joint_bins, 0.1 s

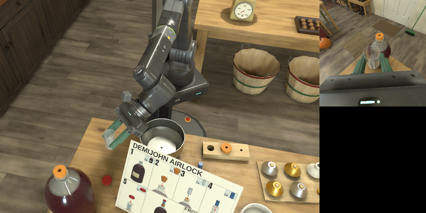R joints 43 35 61 133 -45 61, 525 -528 381, 12 -82 -56, -99 -15 1, 35. Torso joints 462. Base. Camera 1065 -638 1118, -60 31 -73, 43 90 3

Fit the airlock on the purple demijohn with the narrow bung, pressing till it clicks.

134 135 118 132 130 121 0 128 128 128 128
